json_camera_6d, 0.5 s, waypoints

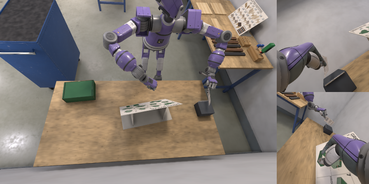R 99 -33 995, -2 45 89, 98 18 -6, 8, tips 15 30 124, 15 63 125, 6 43 74, -10 40 66. L 583 -4 1048, -25 97 5, 6 -4 100, 0, tips 9 -51 120, 18 -42 122, 7 -44 64, -10 -42 57. Base. Camera 1039, 8 -44 -89
{"right": {"position": [0.099, -0.033, 0.995], "rotation": [0.188, -0.874, 0.449, 0.982, 0.178, -0.064], "gripper": 0.008, "thumb": [0.015, 0.030, 0.124], "index": [0.015, 0.063, 0.125], "middle": [0.006, 0.043, 0.074], "ring": [-0.010, 0.040, 0.066]}, "left": {"position": [0.583, -0.004, 1.048], "rotation": [-0.967, -0.250, 0.043, 0.055, -0.041, 0.998], "gripper": 0.000, "thumb": [0.009, -0.051, 0.120], "index": [0.018, -0.042, 0.122], "middle": [0.007, -0.044, 0.064], "ring": [-0.010, -0.042, 0.057]}, "base": [0.000, 0.000, 0.000]}

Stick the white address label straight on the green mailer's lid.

{"right": {"position": [0.099, -0.032, 0.996], "rotation": [0.188, -0.873, 0.449, 0.982, 0.178, -0.064], "gripper": 0.008, "thumb": [0.015, 0.030, 0.124], "index": [0.015, 0.064, 0.125], "middle": [0.007, 0.043, 0.075], "ring": [-0.010, 0.040, 0.065]}, "left": {"position": [0.584, -0.012, 1.037], "rotation": [-0.965, -0.257, 0.048, 0.062, -0.048, 0.997], "gripper": 0.000, "thumb": [0.016, -0.043, 0.124], "index": [0.017, -0.050, 0.125], "middle": [0.006, -0.044, 0.070], "ring": [-0.010, -0.041, 0.063]}, "base": [0.000, 0.000, 0.000]}
